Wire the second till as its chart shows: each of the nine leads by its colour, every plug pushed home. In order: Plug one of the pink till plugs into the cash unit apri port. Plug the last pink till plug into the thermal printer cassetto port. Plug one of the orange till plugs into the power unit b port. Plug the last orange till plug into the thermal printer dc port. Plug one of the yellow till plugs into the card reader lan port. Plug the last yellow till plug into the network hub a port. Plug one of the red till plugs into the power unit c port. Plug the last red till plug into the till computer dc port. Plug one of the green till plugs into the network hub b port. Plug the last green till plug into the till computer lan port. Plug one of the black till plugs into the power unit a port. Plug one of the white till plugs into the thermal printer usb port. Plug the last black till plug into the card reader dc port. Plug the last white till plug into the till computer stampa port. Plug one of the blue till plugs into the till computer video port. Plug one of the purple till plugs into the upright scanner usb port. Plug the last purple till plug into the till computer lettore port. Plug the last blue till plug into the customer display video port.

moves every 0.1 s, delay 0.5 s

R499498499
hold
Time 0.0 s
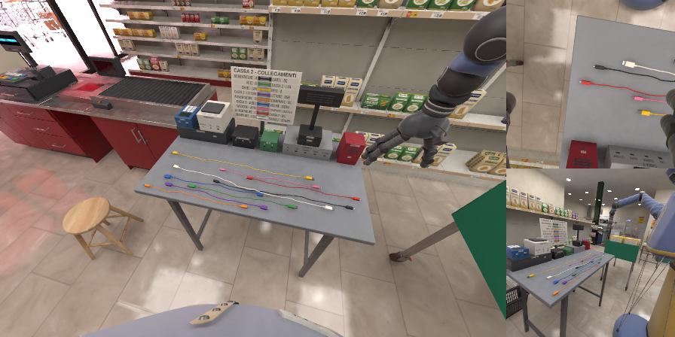C548 R616610354500600499401500513152t500408677i515590678m485590678e663475268 E508548

R498499499
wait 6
Rt500501500i500499500m500499500
R499502499t500509500i500491500m500491500
R499505499t500512500i500488500m500488500
R498504499t500511499i500489499m500489499
Rt500508499i500490499m500490499
Rt500507500i500489500m500489500
Rt500506500i500488500m500488500
Rt500506500i500488500m500488500
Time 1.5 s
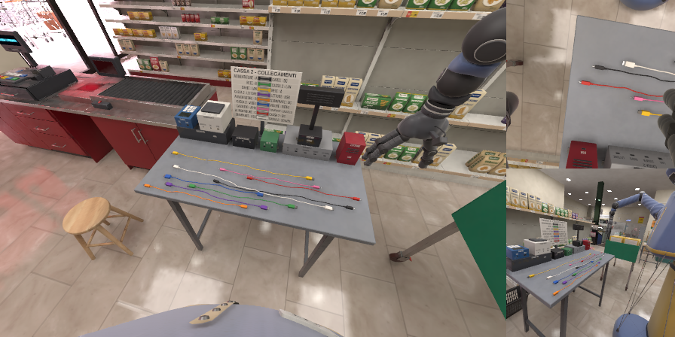C548 R616612354500600499401500513143t500416677i515582679m485582679e663475269 E508548

Rt500507500i500488500m500488500
R498498499t500508500i500488500m500488500
R498497498t500508500i500488500m500488500
Rt500509500i500488498m500488498
Rt500509500i500488493m500488493
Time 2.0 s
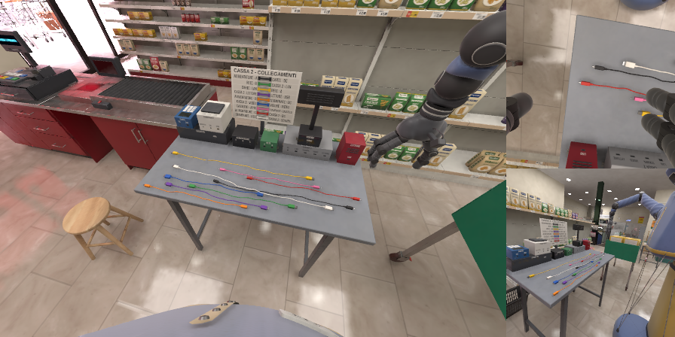C548 R616612354500600499401500513114t500428677i515565678m485565678e663475269 E508548

R498499499t500510500i500488488m500488488
Rt500510500i500487485m500487485
Rt500510499i500489489m500489489
Rt500512491i500490494m500490494 B501502500
Rt500512486i500498498m500498498 B502508500
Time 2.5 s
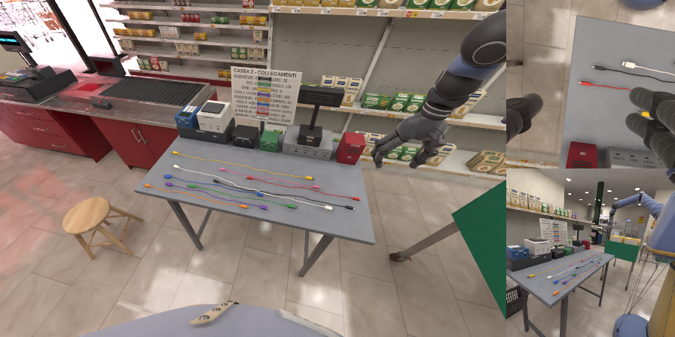C548 R616612354500600499401500513083t500440677i515546676m485546676e663475268 E508548

Rt500512484i500496499m500496499 B503516500
Rt500510490 B505525500
Rt500508495 B508533500
Rt500507499 B510540500
Rt500497503i500497499m500497499 B511546500
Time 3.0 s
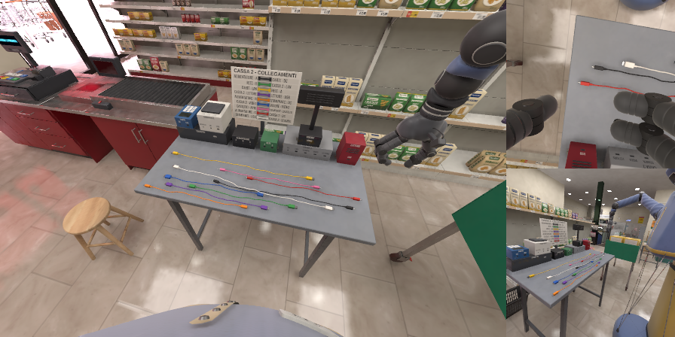C548 R615612354499600499401499513048t500459669i515529661m485529661e662475269 E508548

Rt500495501i500499500m500499500 B512552500
Rt500502499 B513558500
B515562500
B516565500
B516568500
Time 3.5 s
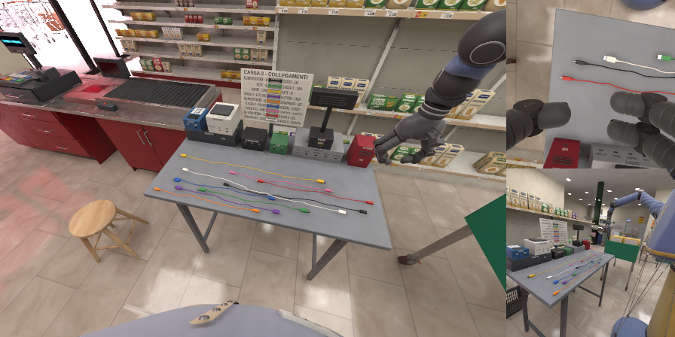C548 R615612354500600499401500513034t500470659i515527660m485527660e662475269 E508548

B516569500
B516569500
B516569500
B515567500
B515564500
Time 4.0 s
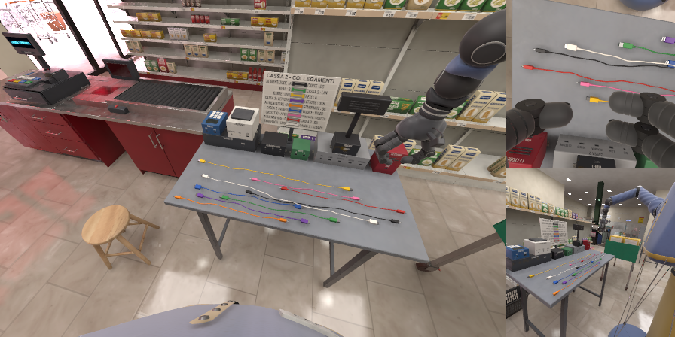C548 R615612354500600499401500513032t500472659i515526660m485526660e662475269 E508548

B514561500
B513556500
B512550500
B511543500
B509537500
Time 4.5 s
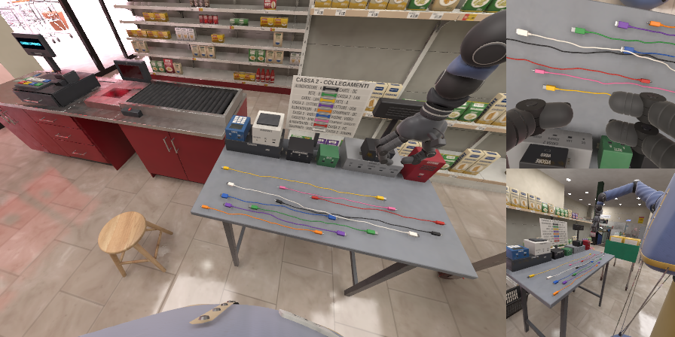C548 R616612354500600499401500513032t500472659i515526660m485526660e664475268 E508548

B506530500
B505521500
B503513500
hold
hold
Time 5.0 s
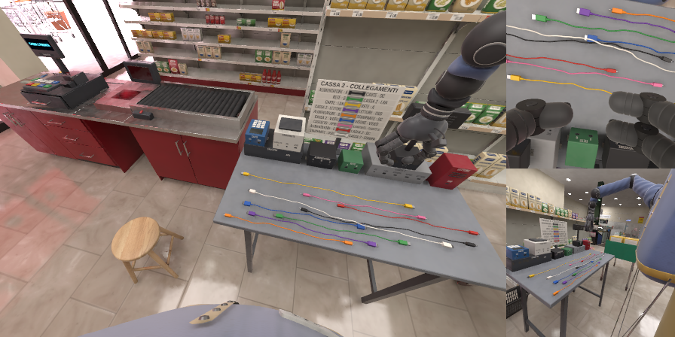C548 R616612353500600499401500513032t500472658i515526660m485526660e664475268 E508548

hold
E490500
E466502
E433503
E401505
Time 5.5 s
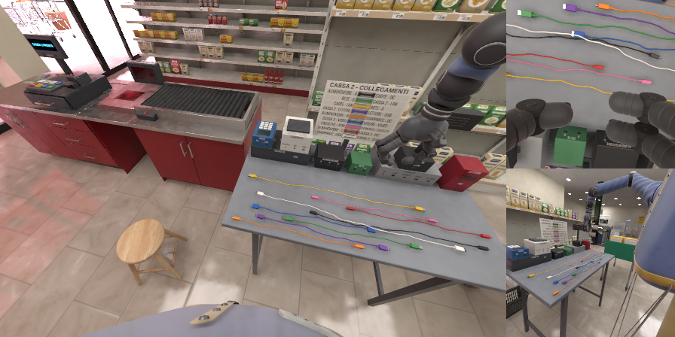C548 R616612354500600499401500513032t500472658i515526660m485526660e664476268 E508548

E381506
E377506
E391505
E421504
hold
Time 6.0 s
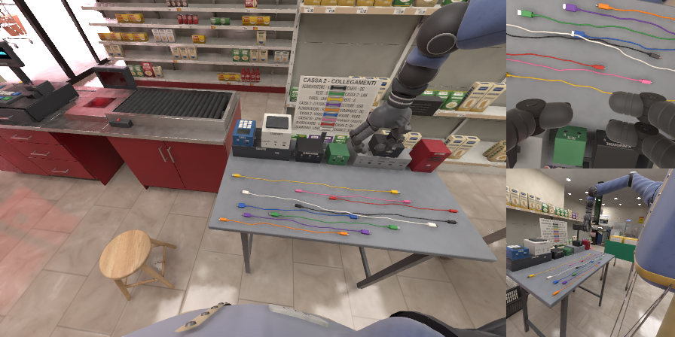C549 R583612377500600499400500491032t500472658i515526660m485526660e649475305 E495548

hold
hold
hold
hold
hold
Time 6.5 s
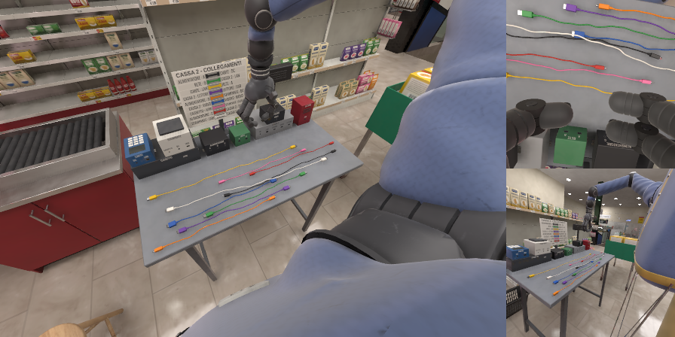C550 R496611399500600499419500442032t500472658i515526660m485526660e588474369 E465550

hold
R495505496500496500500
R490512494501491500500
R486519493501487500500
R482524491501484501500
R478530489501480502500
R475535487501476502500
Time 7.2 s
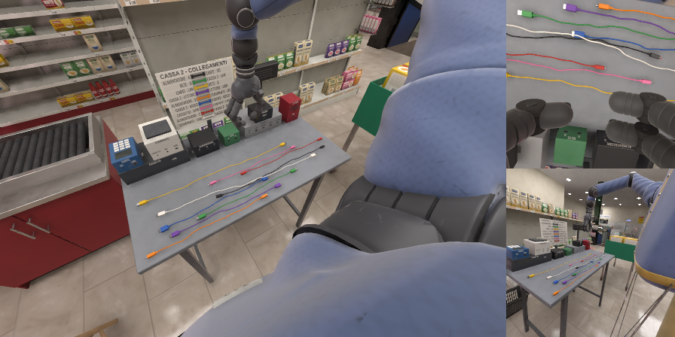C550 R492611399500600499420500440032t500472658i515526660m485526660e584474372 E464550

R472541486501472502500
R469544484501470502500
R468546484501469503500
R467547484501468503500e462529520
R468547484501468503500e461531519
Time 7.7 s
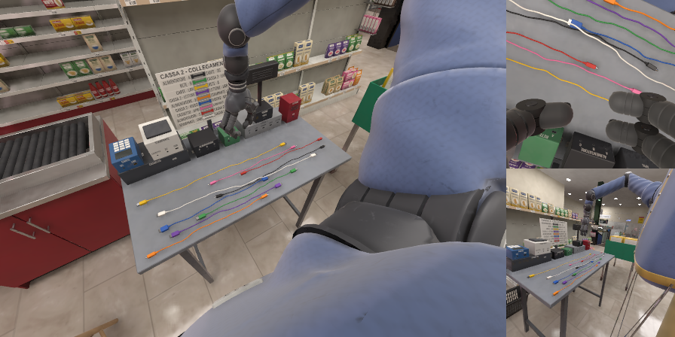C550 R482625395499600500442500419032t500472658i515526660m485526660e570478378 E464550

R468546484500469504500e462533517
R471543486500471503500e475542519
R475540488500474503500e481544517
R481535490500478503500e486540514
R488525493500484502500e492530510
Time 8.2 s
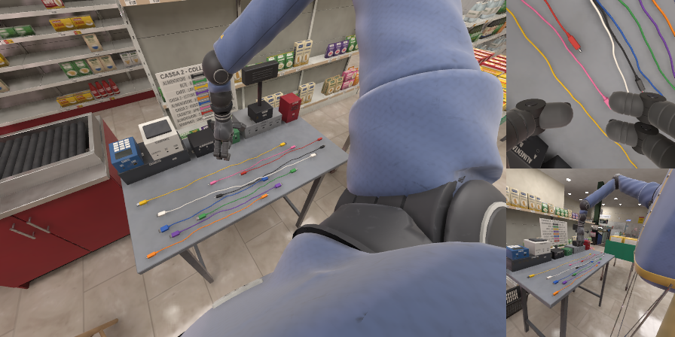C550 R466650387496600500495499400032t500472658i515526660m485526660e546489388 E464550

R495512496500492502500
R498502498500497501500
hold
hold
R500500499500500501500t500504500i500496500m500496500
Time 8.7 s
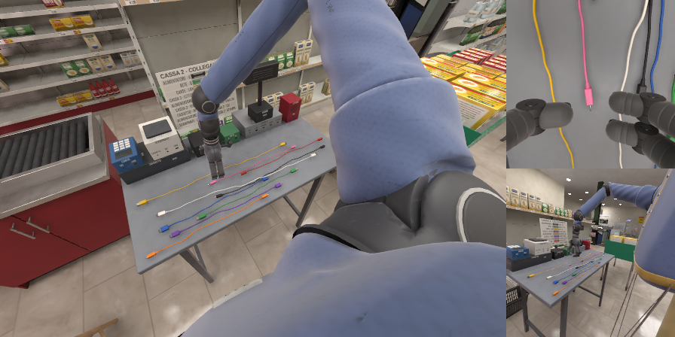C550 R453672381494600496542499409032t500472658i515526660m485526660e533508395 E464550

R501501499i500495500m500495500
Rt500504500i500495500m500495500
Rt500503500
R499498498t500503500i500498500m500498500
Rt500501499i500498499m500498499
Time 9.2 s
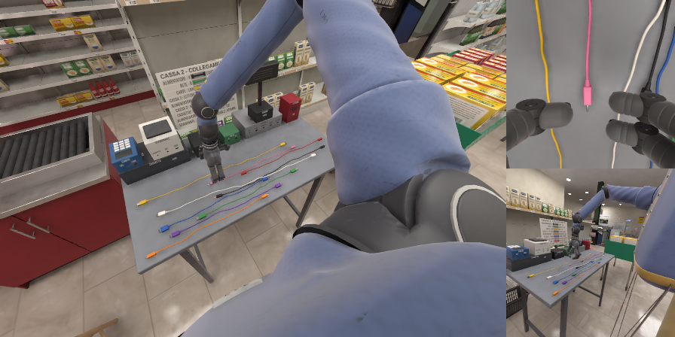C550 R452674381493600495547499412032t500472658i515526660m485526660e534509395 E464550

Rt500501500i500499500m500499500
Rt500501499i500498499m500498499
R503496498i500499500m500499500
R508490496t500498500i500502500m500502500
R515483494t500495501i500506501m500506501
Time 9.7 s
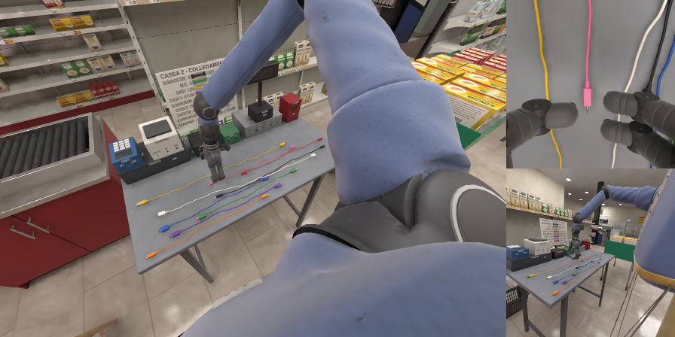C550 R452674381492600495547499412021t500477659i515521660m485521660e534509395 E464550

R521478492500499500500t500494501i500507501m500507501
R528474490
R534471489500499499500
R542470487500498499500
R549471484
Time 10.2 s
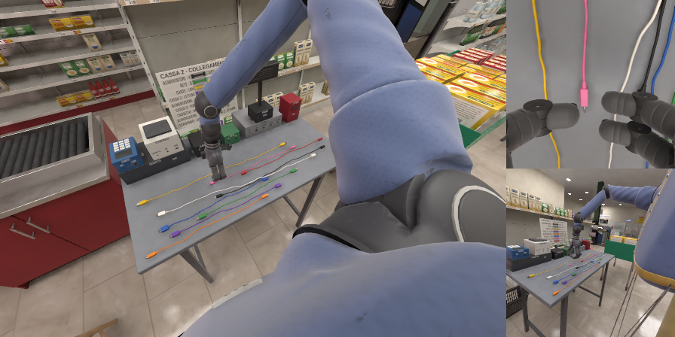C550 R456671379492600495547500412022t500476658i515521660m485521660e538507395 E464550

R556476482500499499500
R559482481500498499500
R557487481e567503483
R553489482499499499500e564508481
R547491484499499498500e556509481
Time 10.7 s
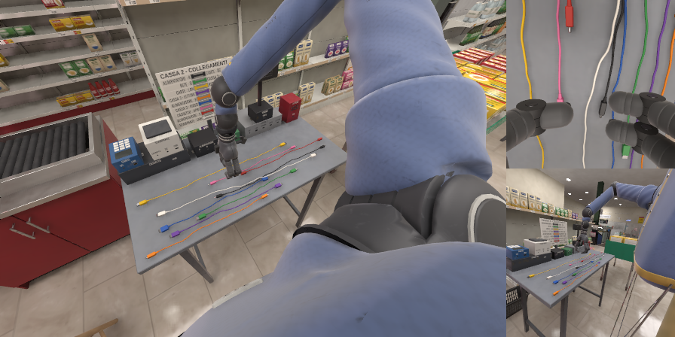C550 R476656374492600496549500413032t500472659i515526660m485526660e562496389 E464550

R539492487
R531494489500499498500
R524495491
R515496494500499499500
R506497497
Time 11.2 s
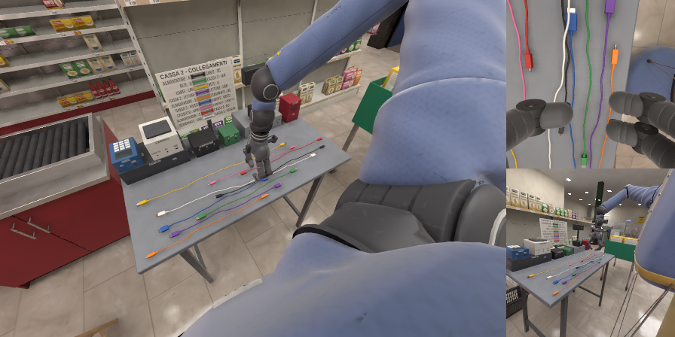C550 R504649365492600495551500414032t500472659i515526660m485526660e596497380 E464550

hold
hold
R500499499
hold
hold
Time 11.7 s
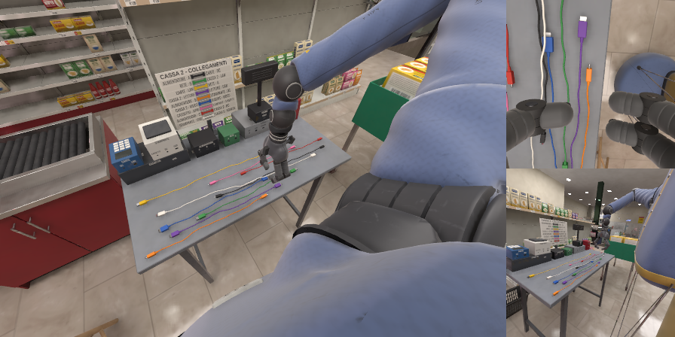C550 R515647362492600495552500415032t500472659i515526660m485526660e610500373 E464550

hold
R501498500500501500500
hold
R502499500500501500500
R503499500
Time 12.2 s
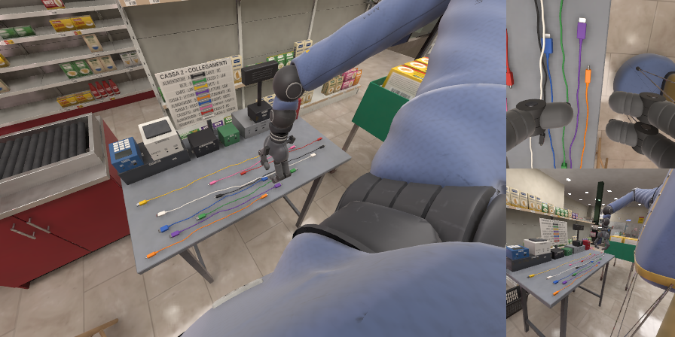C550 R516647362493600495552499415032t500472659i515526660m485526660e610500373 E464550

R503498500501501500500e507502496
R503498501501502500500e507501496
R504498501500502500500e509503495
R504498501500502500500e511504495
R505498502501502500500e511504495
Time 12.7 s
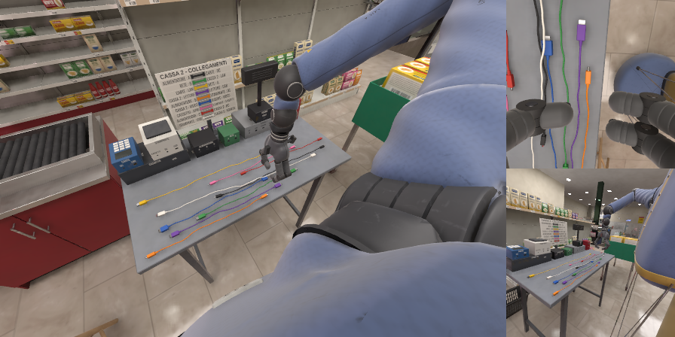C550 R517647363492600495551499414032t500472659i515526660m485526660e612500372 E464550

R505498502501502500500e510504495
R505498502500502500500e512505494
R505498501500503500500e512506494
R506498501501503501500e513506492
R506498502501503501500
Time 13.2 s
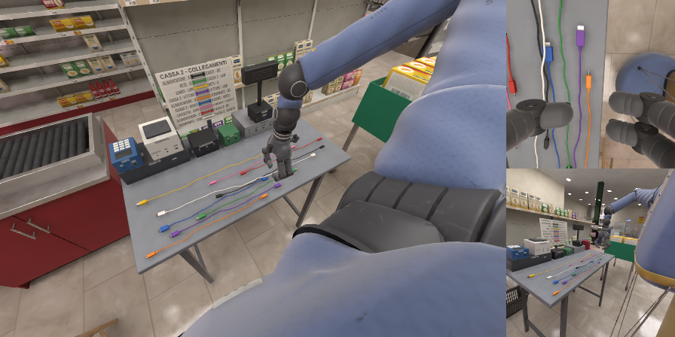C550 R519647364492600496548500412032t500472659i515526660m485526660e615500370 E464550

R506499502500503500500
R506499502500503500500e511506494
R506499502500503501500e515506491
R506499501500503501500
R507499501500504501500
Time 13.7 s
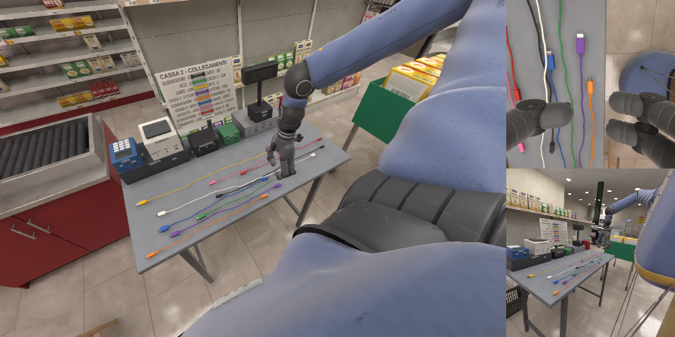C550 R522647366491600497544501410032t500472659i515526660m485526660e621502367 E464550

R506499501500504501500
R506500501500503501500e513508492
R506501500500503501500e512506492
R505500500500504501500e514509491
R506501500500504501500
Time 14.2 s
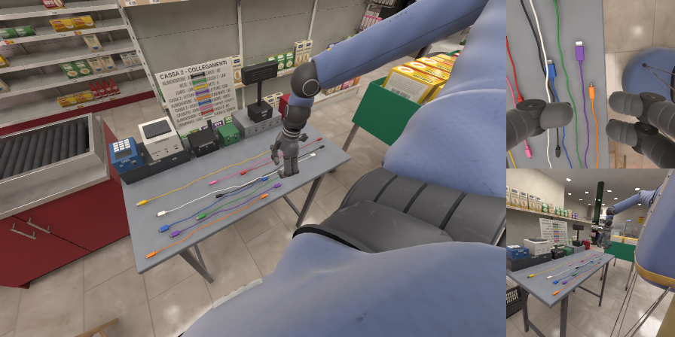C550 R526647368489599497538501407032t500472659i515526660m485526660e627504363 E464550

R506501500500504501500
R505501500500504501500
R504502499500504501500
R503503499499503502500e515516491
R502503499499503502500
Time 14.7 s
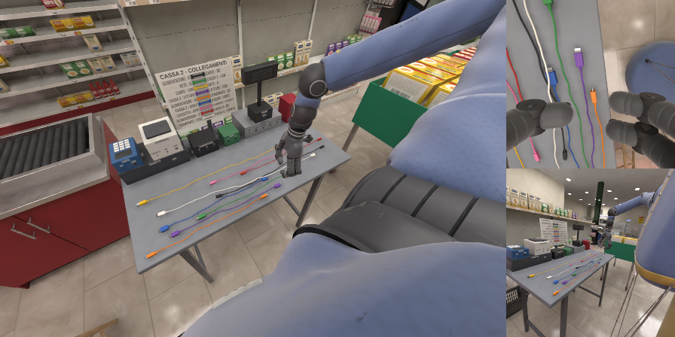C550 R529648369486599497531502405032t500472659i515526660m485526660e633508359 E464550

R502503498499504502500e515517491
R502503498499504502500e514517491
R501504497499503502500e512517492
R500505497499503502500e511516493
R499505496499503502500e511517493
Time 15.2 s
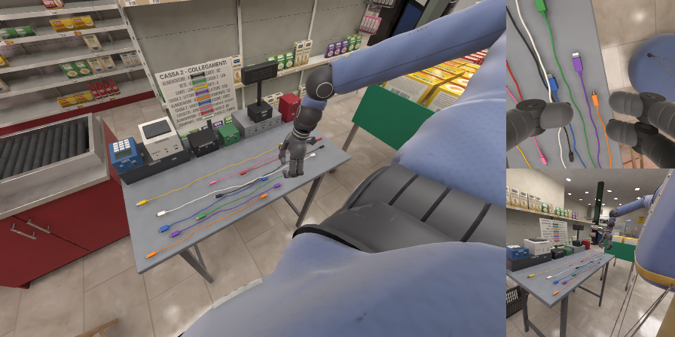C550 R531650369483598497525501403032t500472659i515526660m485526660e640514355 E464550

R498505496499503502500e509516494
R496506496498503502500e508516496
R496506496498503502500e507516496
R495505495498502502500e505515497
R494506495498502502500e504515498
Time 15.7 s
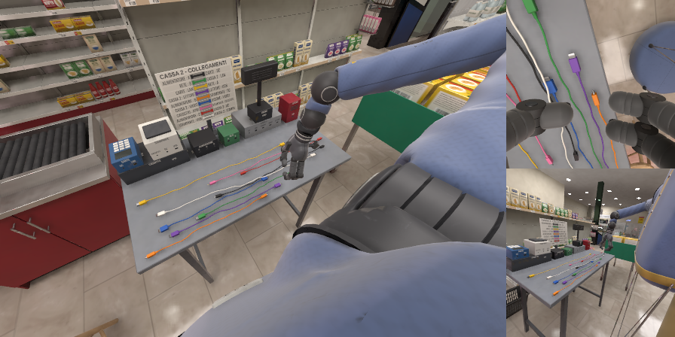C550 R532652369478598496519500402032t500472659i515526660m485526660e646523352 E464550

R492506495498502503500e505515497
R491506494498502503500e505516497
R491506494499501503500e502516498
R490506494498501502500e502517500
R488506494498501502500e500516502
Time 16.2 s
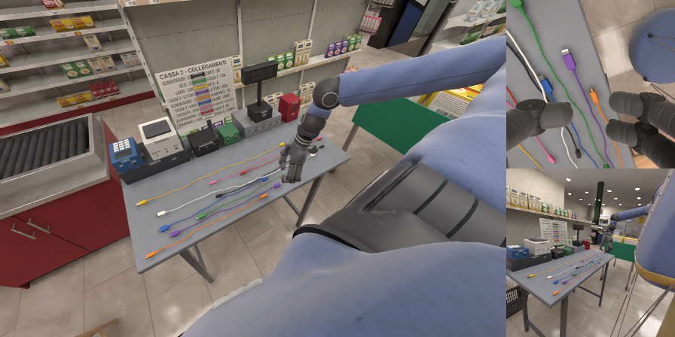C550 R529656367474596493514497401032t500472659i515526660m485526660e649534350 E464550

R487506493498501503500e499515501
R486506493498501503500
R486506493498500503500
R485505493498500502500
R484505493498500502500
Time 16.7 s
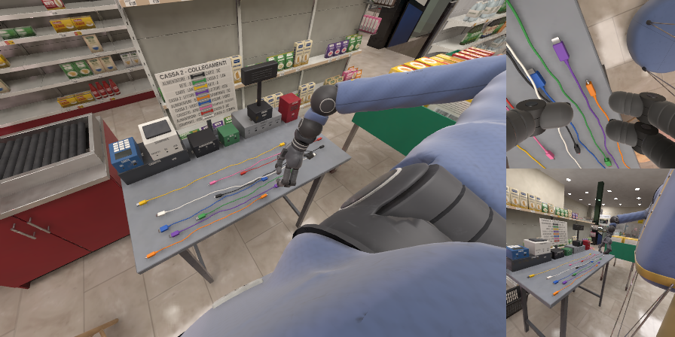C550 R524660364469595490512493401032t500472659i515526660m485526660e650545350 E464550

R483505493498499502500
R483504493498499502500e495512507
R482503492498499502500e493508508
R480504492498498503500
R476506490498498503500
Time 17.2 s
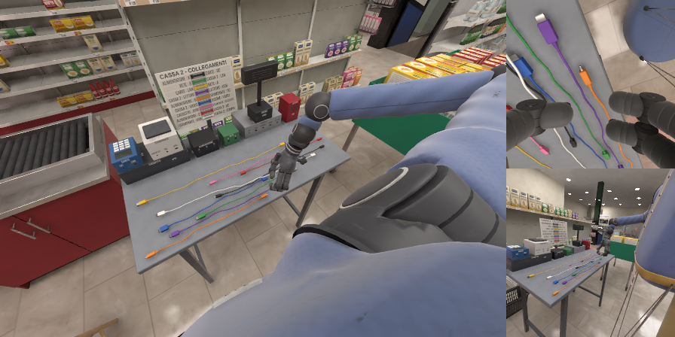C550 R516664361465593486512490401032t500472659i515526660m485526660e649555353 E464550

R478504491498498502500e488513511
R481502493499498501500e490509510
R481501493499497501500e490510510
R481502492499497501500e488509511
R481501492499498501500e487507511
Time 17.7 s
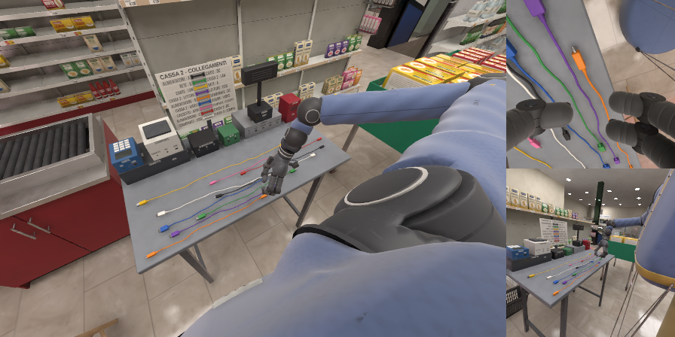C550 R507667358461590482515487402032t500472659i515526660m485526660e644564357 E464550

R482500493499497501500e488507510
R483501493499497501500e487506510
R483500493500497501500e485504511
R482499493500497500500e486503512
R483499494500497500500e485502512
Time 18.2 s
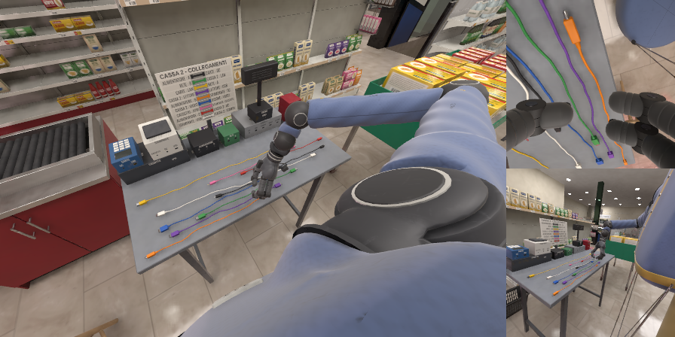C550 R497668354461589478519485403032t500472659i515526660m485526660e636570364 E464550

R484500494500496500500e485501512
R485499494500496500500e484499512
R486498495501497499500e484498512
R487498496501497499500e485497511
R487498496501496499500e485498511
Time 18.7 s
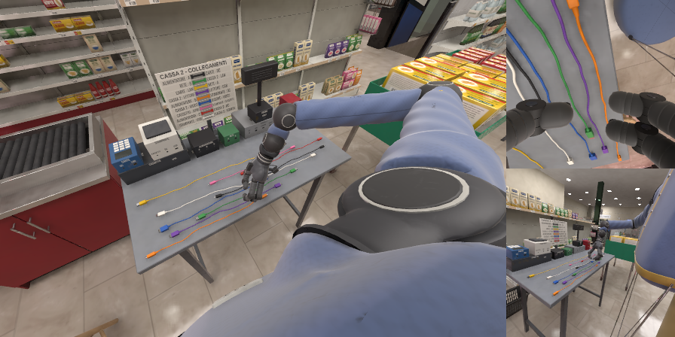C550 R488669351461589475525484405032t500472659i515526660m485526660e627573371 E464550

R488498496501496499500e484496511
R488498496501496499500e485494511
R489497497501497498500e485493511
R490498497502497498500e484492511
R491498498502497498500e485491510
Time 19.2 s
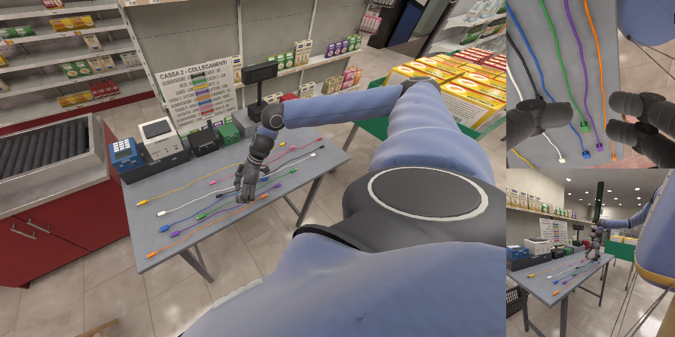C550 R481669350464589473532485406032t500472659i515526660m485526660e618573378 E464550

R491497499502496498500e485490510
R493497500502496498500e486489509
R493497500502497498500e487490508
R494496500502497498500e485489508
R494496501503497498500e486487508
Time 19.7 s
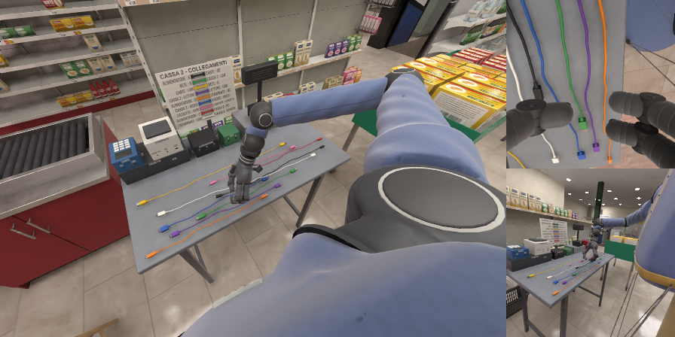C550 R476668349468591473537486408032t500472659i515526660m485526660e608569384 E464550

R495497502503497498500e487488507
R496496503503498497500e486487507
R496496503503498497500e486487507
R497496502503498498500e488487505
R498496503503498498500e491487504
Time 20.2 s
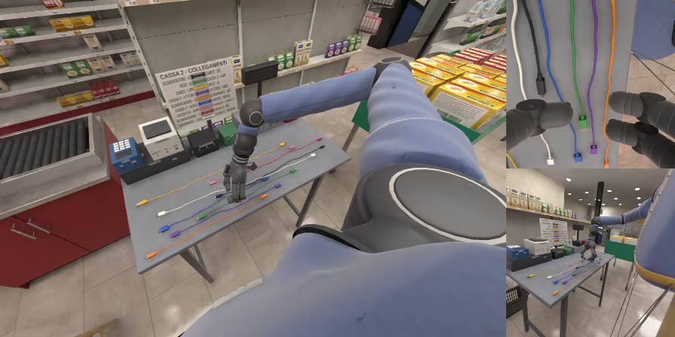C550 R473667349473593475543488410032t500472659i515526660m485526660e599563390 E464550

R498496504503498497500e489485505
R498497504502498497500e488487505
R499495504503498497500e490486505
R499495504503498498500
R500496504503498498500
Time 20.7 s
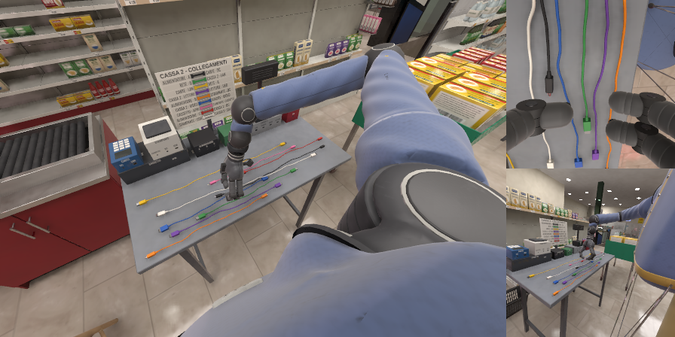C550 R471666352477595479546491411032t500472659i515526660m485526660e592556393 E464550

R500496505503498497500e492484504
R500495505503499497500e488481503
R499495505503499498500e493483502
R501496505503499498500e496487501
R501495506503499498500e495487501
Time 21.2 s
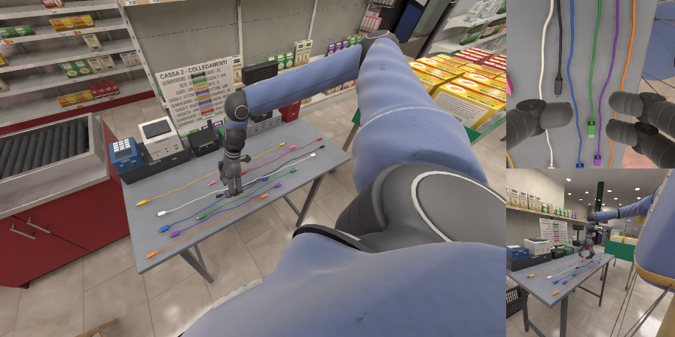C550 R471665355482597483549493413032t500472659i515526660m485526660e586550395 E464550

R501496505502499497500e495490502
R501495504502499498500e494491500
R501496504502499498500e495491500
R501496504502499498500e496493500
R501495505503499498500e498491501
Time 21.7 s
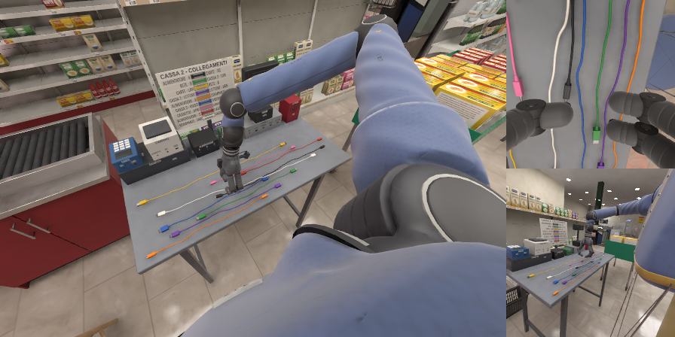C550 R472663359486598487550496414032t500472659i515526660m485526660e580541396 E464550

R501496504e498491500
R501496503502500499500e497492499
R501497502502500499500e497494499
R501496502
R500496502501500499500
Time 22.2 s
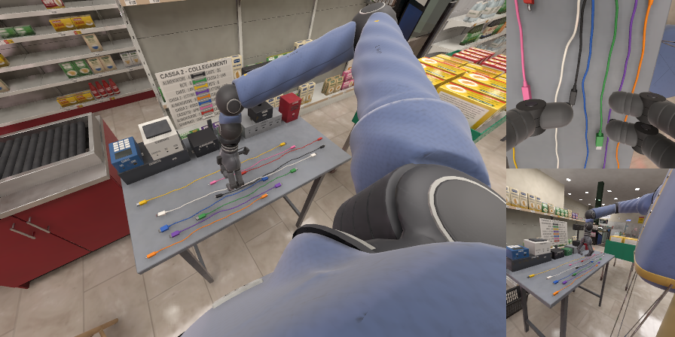C550 R472662362490599491552497414032t500472659i515526660m485526660e577536397 E464550

R501497502
R500497501501499499500e499495500
R500497501501499499500
R500498500501500499500
R501499499
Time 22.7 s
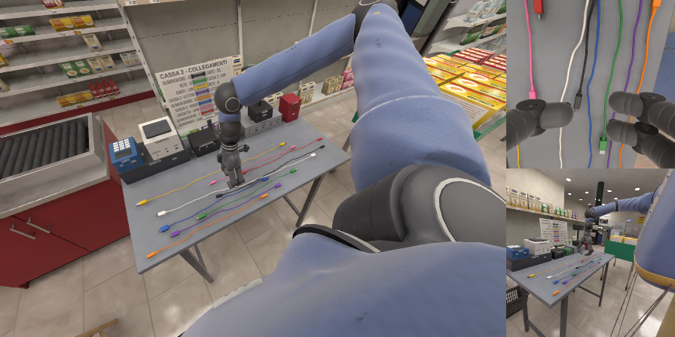C550 R473660364492599493552498414032t500472659i515526660m485526660e575532397 E464550

hold
hold
R499499499
R494501502
R489504505501501500500
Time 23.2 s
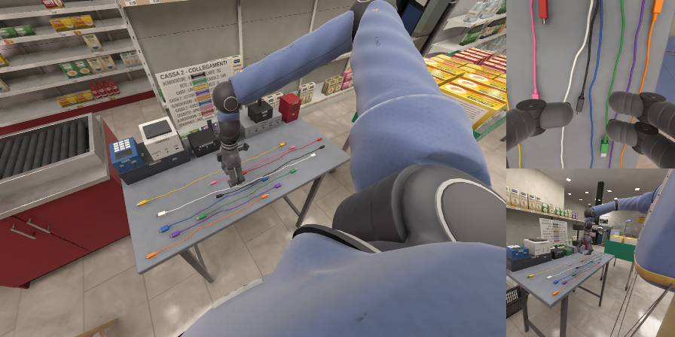C550 R474660366493600494552499415032t500472659i515526660m485526660e574530397 E464550

R485507509501502500500
R481509513500502500500e485504504
R477512515500502500500e478505504
R474514517501503500500e477508505
R473516518501503500500e476511505
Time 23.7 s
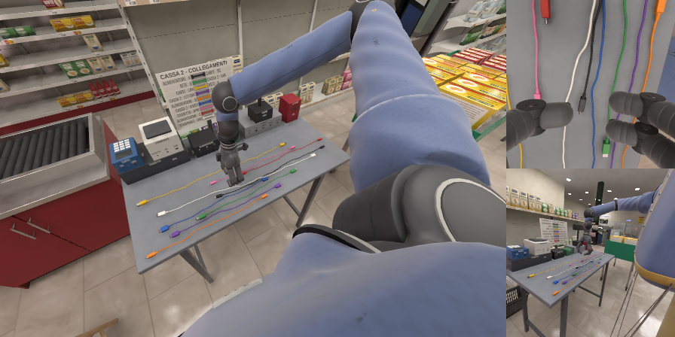C550 R471661367493600495552499414032t500472659i515526660m485526660e571531398 E464550

R474516518501503501500e476511504
R479519513
R484518510501502501500
R491517505
R496514502
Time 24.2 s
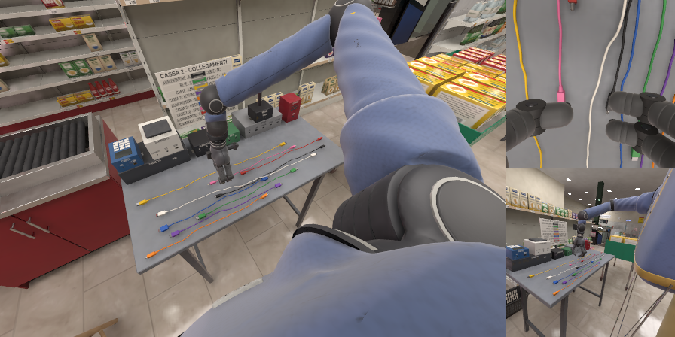C550 R459668376493600495548499412032t500472659i515526660m485526660e558533400 E464550

R499508500
hold
hold
hold
R498505498500498500500t500506500i500496500m500496500
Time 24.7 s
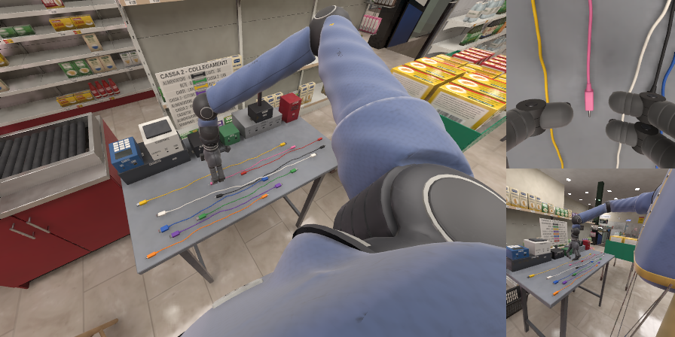C550 R451679381493600495545499411032t500472659i515526660m485526660e551539401 E464550

R496513498500496500500i500495500m500495500
R496518497500495499500i500495500m500495500
R497518498500496499500t500501499i500499499m500499499
R498514498500498500500t500504497i500496498m500496498e496507501
R500510498t500498500i500499500m500499500
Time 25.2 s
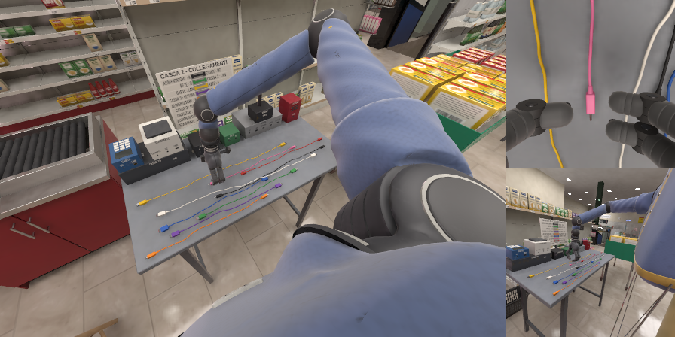C550 R451680382492600496546500411030t500473659i515526660m485526660e550540401 E464550

Rt500502499i500496499m500496499
Rt500499502i500500501m500500501
R500499499t500502500i500499500m500499500
Rt500500501i500501501m500501501
hold
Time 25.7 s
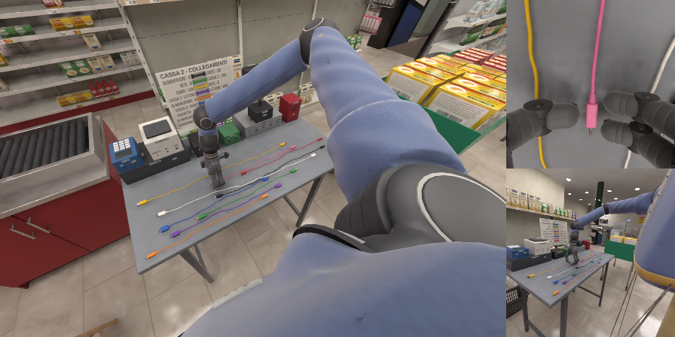C550 R450689381493600495551499414018t500479657i515520659m485520659e546545402 E464550

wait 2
R499499498
R499500499
R500501499
hold
R500500499
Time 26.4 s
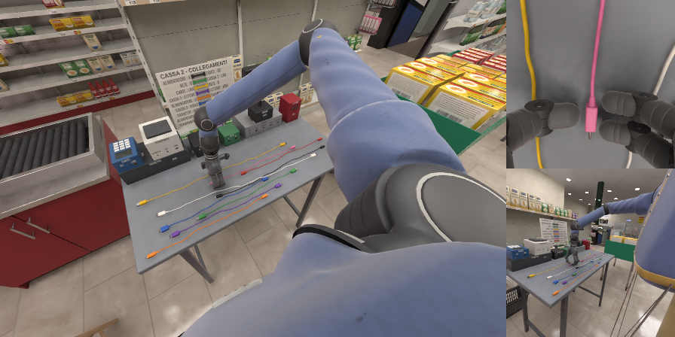C550 R450690381493600495551499414018t500479658i515519660m485519660e546545402 E464550

R500500499
R500501498
hold
R499500499
R499501499
